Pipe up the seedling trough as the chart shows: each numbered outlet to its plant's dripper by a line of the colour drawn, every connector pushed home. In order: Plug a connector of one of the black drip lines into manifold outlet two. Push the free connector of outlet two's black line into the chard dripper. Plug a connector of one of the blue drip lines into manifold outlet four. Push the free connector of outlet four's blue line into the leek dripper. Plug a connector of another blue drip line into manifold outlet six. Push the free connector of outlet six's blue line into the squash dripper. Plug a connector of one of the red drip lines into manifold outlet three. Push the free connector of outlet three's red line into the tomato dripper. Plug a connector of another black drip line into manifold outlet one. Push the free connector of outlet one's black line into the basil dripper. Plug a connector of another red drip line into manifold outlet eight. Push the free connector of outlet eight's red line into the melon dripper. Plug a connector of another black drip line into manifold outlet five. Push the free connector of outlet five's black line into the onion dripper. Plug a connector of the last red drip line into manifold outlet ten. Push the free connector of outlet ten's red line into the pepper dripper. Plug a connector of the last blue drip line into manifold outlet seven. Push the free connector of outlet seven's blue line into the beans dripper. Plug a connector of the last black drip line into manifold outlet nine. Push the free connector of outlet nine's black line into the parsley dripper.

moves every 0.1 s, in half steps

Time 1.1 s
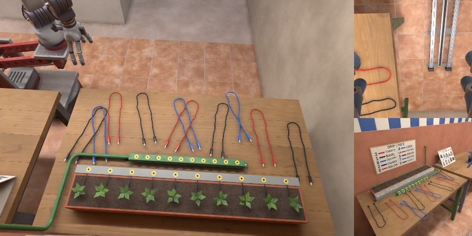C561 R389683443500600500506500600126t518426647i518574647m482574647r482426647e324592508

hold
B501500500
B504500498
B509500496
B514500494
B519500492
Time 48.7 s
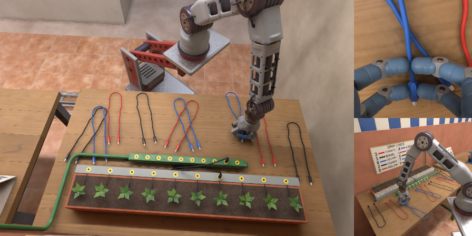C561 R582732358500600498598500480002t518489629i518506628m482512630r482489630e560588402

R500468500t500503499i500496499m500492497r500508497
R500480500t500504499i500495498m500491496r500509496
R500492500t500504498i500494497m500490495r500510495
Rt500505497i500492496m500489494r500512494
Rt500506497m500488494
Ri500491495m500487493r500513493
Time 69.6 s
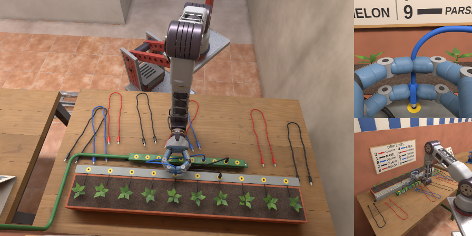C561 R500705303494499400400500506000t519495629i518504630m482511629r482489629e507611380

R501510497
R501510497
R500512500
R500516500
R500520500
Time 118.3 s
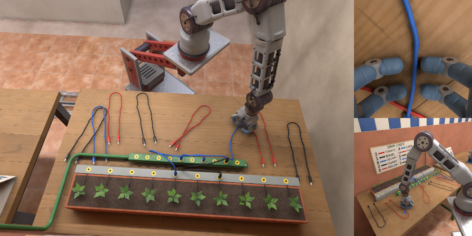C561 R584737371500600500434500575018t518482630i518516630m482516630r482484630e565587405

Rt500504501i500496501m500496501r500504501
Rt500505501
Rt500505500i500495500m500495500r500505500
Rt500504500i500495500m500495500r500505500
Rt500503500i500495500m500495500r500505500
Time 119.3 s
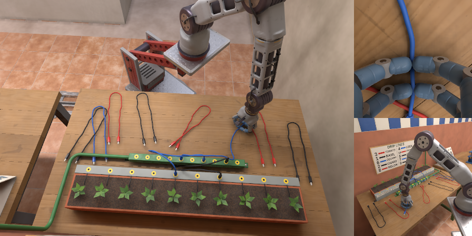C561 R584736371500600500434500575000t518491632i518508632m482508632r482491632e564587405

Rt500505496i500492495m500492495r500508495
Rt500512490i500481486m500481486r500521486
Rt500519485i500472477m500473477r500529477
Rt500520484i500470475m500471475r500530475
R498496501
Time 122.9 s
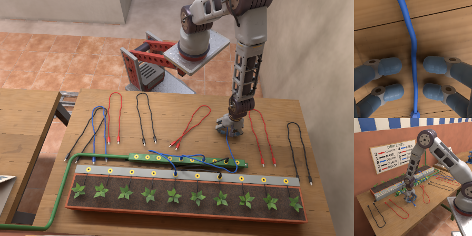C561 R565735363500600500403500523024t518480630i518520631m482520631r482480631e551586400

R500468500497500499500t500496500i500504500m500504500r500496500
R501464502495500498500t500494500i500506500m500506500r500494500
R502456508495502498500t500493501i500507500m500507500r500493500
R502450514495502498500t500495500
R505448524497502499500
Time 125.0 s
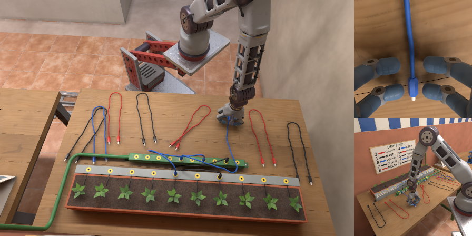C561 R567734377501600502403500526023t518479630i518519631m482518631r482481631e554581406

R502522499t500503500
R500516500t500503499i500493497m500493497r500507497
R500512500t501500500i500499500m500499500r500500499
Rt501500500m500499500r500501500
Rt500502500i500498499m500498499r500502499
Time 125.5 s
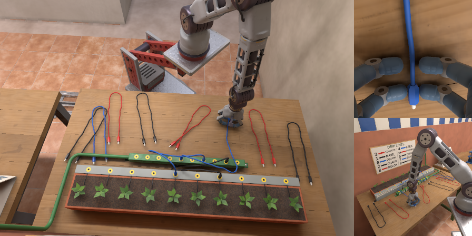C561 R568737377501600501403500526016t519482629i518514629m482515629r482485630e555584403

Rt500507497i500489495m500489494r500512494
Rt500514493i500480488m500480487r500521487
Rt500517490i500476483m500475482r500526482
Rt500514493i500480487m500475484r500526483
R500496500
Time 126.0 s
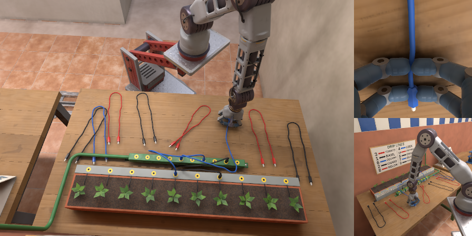C561 R568737376501600502403500526000t519491626i518506625m482510626r482488628e555584403

R500490500t499513493i500480487r500527482
R500480500t499514492i500479485m500475484r500528481
R500472500t500515491i500478484
R500468500i500478485m500474483r500529480
R500468500r500529479
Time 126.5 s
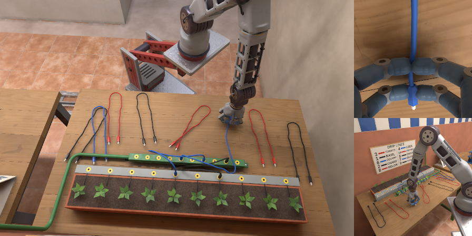C561 R567732376501600502403500526000t519492627i518505626m482510628r482489630e554580407

R500474500t500515490i500477484m500473482r500530478
Rm500473481
R500496500m500472481
Rt500516490i500477483r500531477
Rt500516489
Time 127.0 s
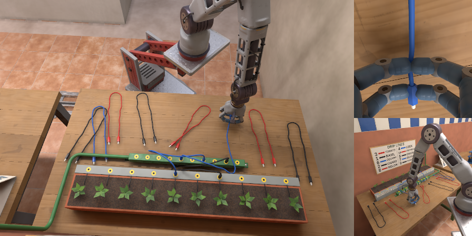C561 R567729377501600502403500526000t519493628i518505627m482509629r482488631e553578409

Rm500472480r500531476
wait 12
Ri500476482
hold
hold
Rr500532475
hold
hold
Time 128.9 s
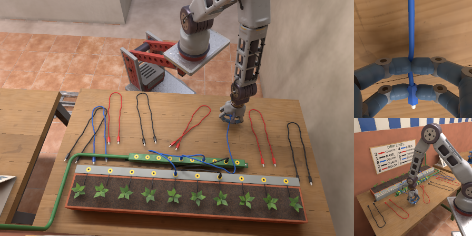C561 R567729377501600502403500526000t519493628i518505627m482509629r482489631e553578409

R500484491495500498500
R500464480491502495500
R499432459483504492500m500471479
R499412439475506489500
R497400427463506486500
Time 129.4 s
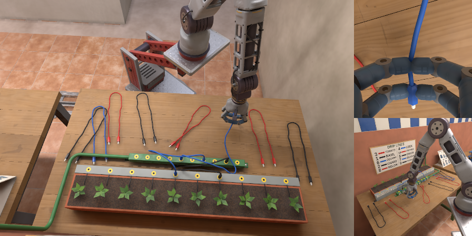C561 R567714366507599487405510528000t519493628i518505628m482509629r482488631e547570417

R498404419456504485500
R498410415449502486500
R499416412448500487500
R499422410445500490500
R497430407442500494500
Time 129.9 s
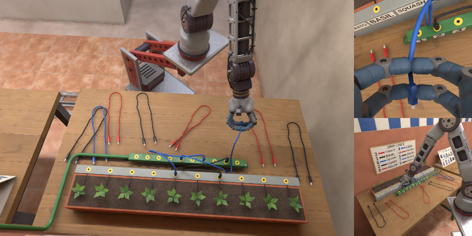C561 R567692343517582446407531519000t519493628i518505628m482509629r482488631e540562429

R496438405438500500500
R500446403438500504500
R501456401436502509500
R501466401434504515500i500476481
R503486402435508521500
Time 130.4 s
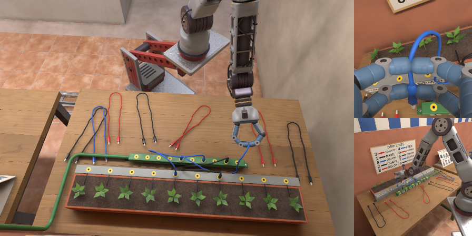C561 R567678317511543411405530503000t519493628i518504628m482509629r482488631e543567421

R504506403436510527500
R506540412440514532500
R506568427445516534500
R508594450461514529500
R505602472477508522500
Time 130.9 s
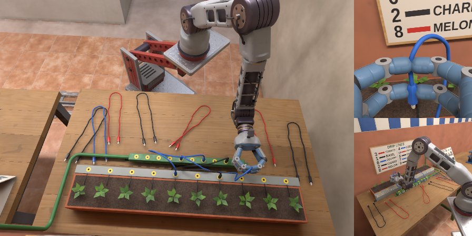C561 R567691299495503400400506505000t519493628i518505629m482509629r482488631e557596393

R501582488490504511500
R501554497498502505500t499516488
R503524501
Ri500475479
R500502500
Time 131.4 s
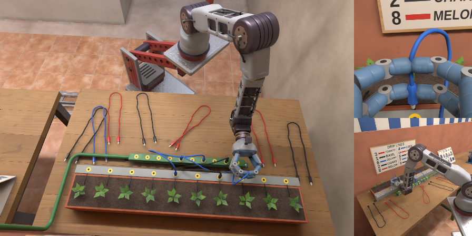C561 R567700298493501400400502507000t518493629i518505629m482509629r482488631e561609386

hold
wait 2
R499508503
R500516504501500502500
R501522506
R500520504
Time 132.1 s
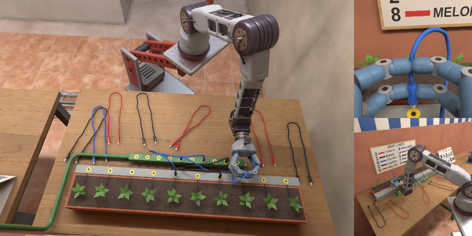C561 R567703299494501400400501507000t518493628i518505629m482509629r482488631e561611386

R501518502
R499512498
R500508496
R500508496
R501510497
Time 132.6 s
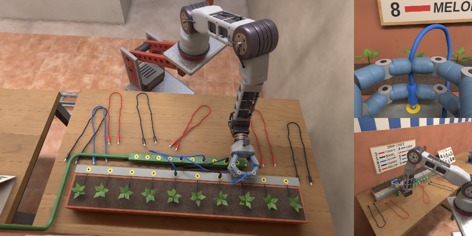C561 R567706298493501400400502507000t518493628i518505629m482509629r482488631e562613384

R500512500
R498518501
R499524503
R501526502
R501528502
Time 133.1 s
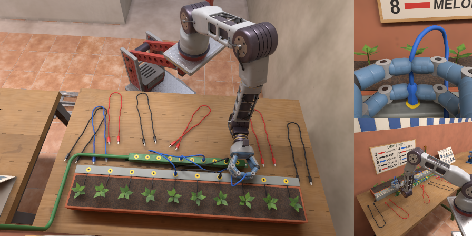C561 R567709299493501400400502507000t518493628i518505629m482509629r482489631e562616383

R499522503
hold
R499514503
R500506500
R500502500
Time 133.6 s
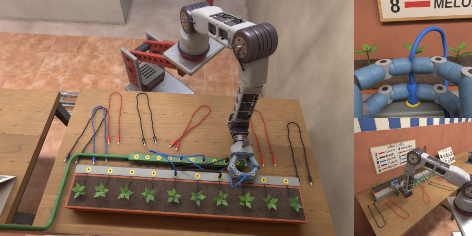C561 R567709298493501400400502507000t518493628i518505629m482509629r482489631e562616383

R500500500
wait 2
Rt500514490i500478483m500474482r500529478
R500500500t500506496i500490492m500485492r500518488
Rt500496501i500505500m500500499r500502497
Rt500492502i500511502m500506502r500496499
R499500498t500492502i500511502m500507502
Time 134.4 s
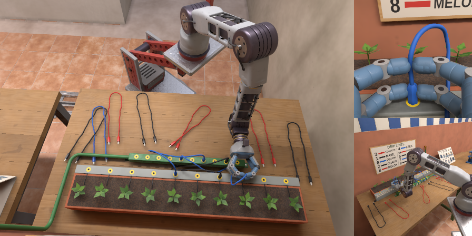C561 R567709299494501400400501507005t518489629i518510629m482511629r482486631e562615384

Rt500493502i500509501m500506502r500497499
Rt500498500i500503500m500505501
Rt500501500r500499500
R500500504t500501499i500499500
R501500511t500501500
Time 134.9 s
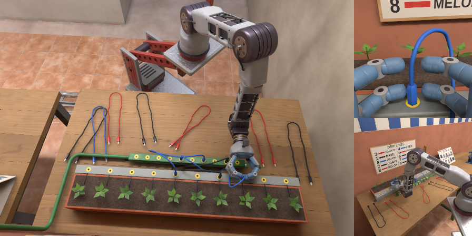C561 R567709299493501400400501507017t518484631i518517631m482518631r482484630e562615384

R501498522t500496500i500503500m500504500r500497500
R503496531r500496500
R502492543m500502500
R503490554t500495500i500505500m500503500r500495500
R505482577t500492500i500508500m500507499r500492500
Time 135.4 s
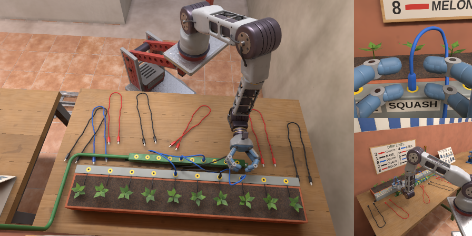C561 R568707308494501400400502506025t518479631i518520631m482521631r482480631e565612386

R506476605t500492501i500508500m500509499
R506470625t500495500r500495500
R506468629501500502500m500502500
R513468604511496515500
R522472558530488537500
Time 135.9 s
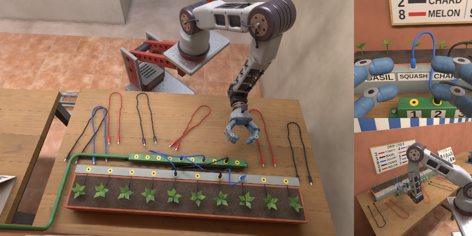C561 R570700336495504400400498505040t518472631i518528631m482529630r482472631e574602398

R532480518542478553500
R542488501545470561500
R548498494543464560500
R550500490538458559500
R550504488533452558500
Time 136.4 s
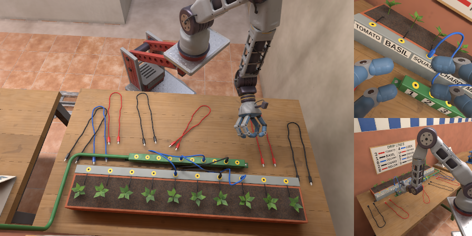C561 R581699337509540409416454471041t518472631i518528631m482528630r482472631e564580412

R550508488530448557500
R548512489528446556500
R547512492524444553500
R545514493521440552500
R542514492521438550500
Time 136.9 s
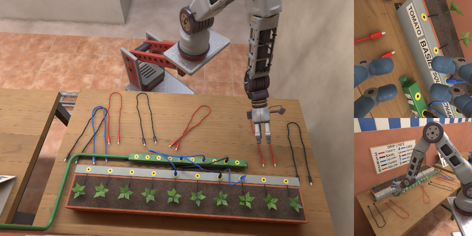C561 R594702335522567429469436430041t518472631i518528631m482528630r482472631e558575416

R540516491520436548500
R538518491519434546500
R538520491516432543500
R536518492515430542500
R533518491516430541500
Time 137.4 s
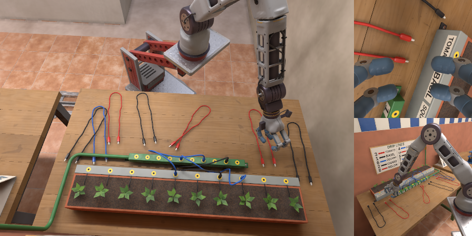C561 R603708334525586455538448423041t518472631i518528631m482528630r482472631e559578412

R533518491516430539500
R532520492517428536500
R529522491516426535500
R525524488517426532500
R523526487517426532500
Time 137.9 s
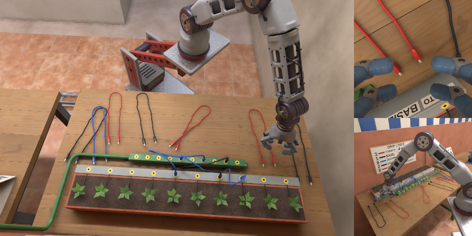C561 R610713332515597482590479461041t518472631i518528631m482528630r482472631e565588404

R518528487518430529500
R515530489518438525500
R509530491515454519500
R506528495509474511500
R505520498504490505500
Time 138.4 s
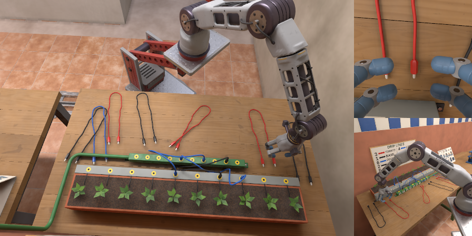C561 R613721330500600500600500505041t518472631i518528631m482528630r482472631e572602396

R502510499
hold
hold
hold
R501512502498502501500t500505500i500496500m500497500r500504500
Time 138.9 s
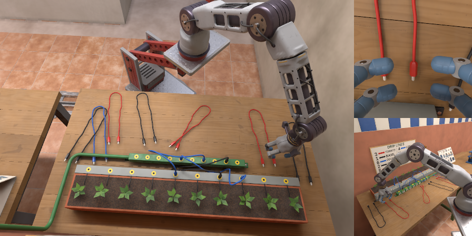C561 R613722330500600500600500506040t518472631i518528631m482528630r482472631e573604396

R503526501498504501500t500507500i500493500m500493500r500507500
R503542503497508499500m500490500r500505500
R501550502497508499500i500495500m500495500r500505500
R501550502i500495500m500495500r500505500
R500542500500502500500t500501500
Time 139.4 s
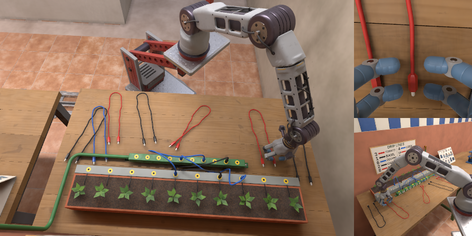C561 R614733330500600499600500501025t518479631i518519631m482519630r482481631e575609394

R500530500t500502500
R499522498t500504500
R500516500t500504498i500493497m500493497r500507497
R500512500t501500500i500499500m500499500r500501500
Rt500501499i500498499m500498499r500502499
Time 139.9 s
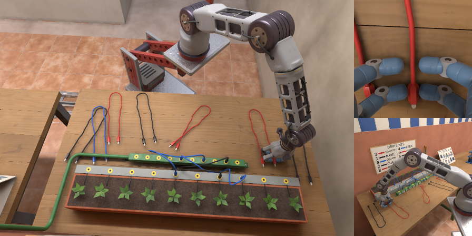C561 R614737330500600499600500501016t518482629i518515629m482515629r482485629e576612392

Rt500500502i500503502m500503502r500497502
Ri500504502
Rt500502501i500498501m500498501r500502501
R500504500t500505501i500496501m500495501r500505501
Rm500495500r500505500
Rt500504500i500495500m500495500r500505500
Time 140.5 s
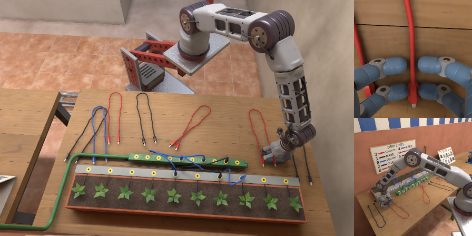C561 R614737330500600499600500501010t518487630i518513630m482514631r482487631e576612392

Rt500503500i500495500m500500499r500500499
Rt500503500i500495500
Rt500503500i500495500
Rt500503500i500495500
Rt500504500
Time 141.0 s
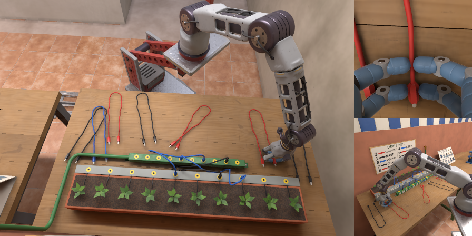C561 R614737330500600499600500501002t518490630i518508631m482514630r482486630e576612392

Ri500495500
Rt500503498i500494497m500494498r500506498
Rt500510492i500483488m500483490r500517490
Rt500517486i500474478m500474481r500526481
Rt500518486i500473478m500474480r500526480
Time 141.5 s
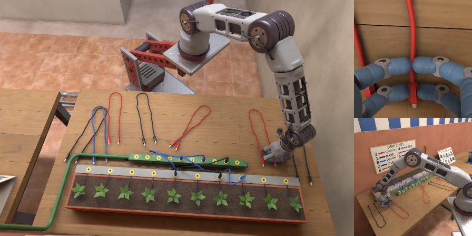C561 R614737330500600499600500501000t518492629i518507630m482512629r482488629e576612392

R500500500t500515489i500476482m500478485r500523484
R500492500t500514490i500477483r500522486
R500482500t500515489i500476482r500523485
R500472500m500477485
R498468501t500516488i500475480m500477483r500524483
